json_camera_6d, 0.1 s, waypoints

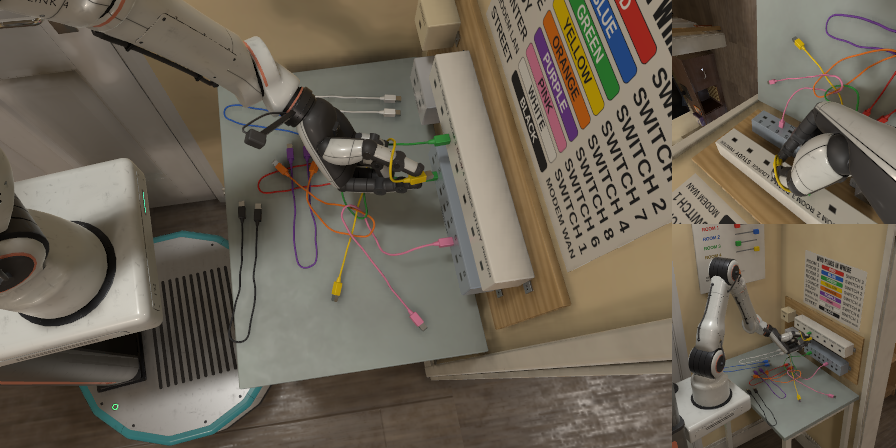R 117 -76 734, 95 23 -22, 6 56 83, 0, tips 20 51 177, 23 80 179, 9 64 89, -15 61 80, -31 60 72. Camera 920, -1 -32 -95
{"arm": {"position": [0.117, -0.076, 0.734], "rotation": [-0.314, 0.798, -0.514, 0.060, 0.557, 0.828], "gripper": 0.000, "thumb": [0.020, 0.051, 0.177], "index": [0.023, 0.080, 0.179], "middle": [0.009, 0.064, 0.089], "ring": [-0.015, 0.061, 0.080], "little": [-0.031, 0.060, 0.072]}}

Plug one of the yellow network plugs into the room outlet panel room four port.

{"arm": {"position": [0.135, -0.092, 0.752], "rotation": [-0.310, 0.876, -0.369, 0.047, 0.402, 0.914], "gripper": 0.000, "thumb": [0.022, 0.065, 0.173], "index": [0.025, 0.065, 0.174], "middle": [0.009, 0.064, 0.089], "ring": [-0.015, 0.061, 0.079], "little": [-0.030, 0.059, 0.073]}}
